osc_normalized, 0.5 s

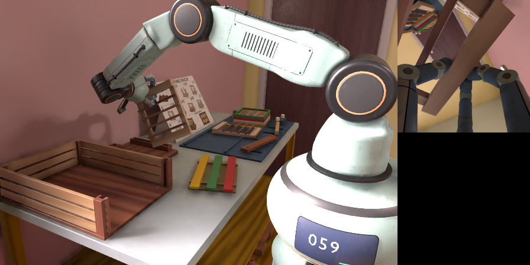R -240 -675 1071, -98 -10 -16, -9 -51 86, 16, tips 0 -26 146, 5 9 141, -8 8 142. Base. Camera 671 -5 1253, -85 -44 -30, -46 89 2

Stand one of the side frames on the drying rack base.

[-0.258, -0.235, -0.040, -0.550, 0.067, -0.087, 0.99, 0.000, 0.000, 0.000, 0.000, 0.000, 0.000, 0.000, 0.000, 0.000, 0.000, 0.000, 0.000]
